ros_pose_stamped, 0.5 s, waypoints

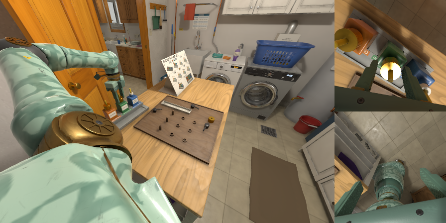R 432 -115 260, 0 0 -100, 0 -100 0, 110. L 224 699 129, -1 0 -100, 72 69 -1, 47. Base. Head 55 39. Camera 129 70 490, 45 63 -63, 82 -57 0
right_pose: {position: {x: 0.4320, y: -0.1149, z: 0.2603}, orientation: {x: 1.000, y: 0.000, z: 0.001, w: 0.001}}
right_gripper: {position: 0.1100}
left_pose: {position: {x: 0.2237, y: 0.6992, z: 0.1291}, orientation: {x: -0.392, y: -0.920, z: 0.000, w: 0.006}}
left_gripper: {position: 0.0473}
base: {forward: 0.0000, left: 0.0000, turn_left: 0.000}
head: {pan: 0.959, tilt: 0.683}

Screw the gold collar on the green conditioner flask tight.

right_pose: {position: {x: 0.4323, y: -0.1147, z: 0.2599}, orientation: {x: 1.000, y: 0.000, z: 0.001, w: 0.001}}
left_pose: {position: {x: 0.2236, y: 0.7000, z: 0.1293}, orientation: {x: -0.395, y: -0.919, z: 0.000, w: 0.006}}
left_gripper: {position: 0.0282}
base: {forward: 0.0000, left: 0.0001, turn_left: 0.001}
